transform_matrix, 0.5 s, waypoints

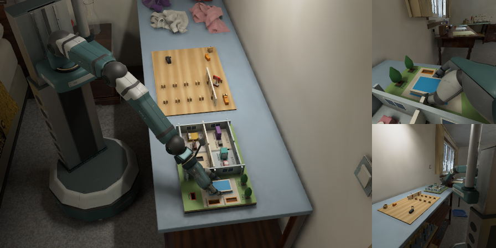R 887 123 36, 44 57 -69, 79 -61 0, 31, tips 16 15 125, 14 78 125, 6 45 63. Base. Camera 1364 -522 1214, -50 48 -72, 69 72 0
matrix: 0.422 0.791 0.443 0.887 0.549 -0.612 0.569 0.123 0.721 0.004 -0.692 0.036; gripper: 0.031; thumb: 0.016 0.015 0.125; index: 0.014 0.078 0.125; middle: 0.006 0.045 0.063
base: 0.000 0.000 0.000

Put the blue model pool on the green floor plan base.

matrix: 0.419 0.793 0.442 0.887 0.550 -0.609 0.571 0.123 0.722 0.003 -0.691 0.037; gripper: 0.038; thumb: 0.016 0.010 0.125; index: 0.014 0.084 0.126
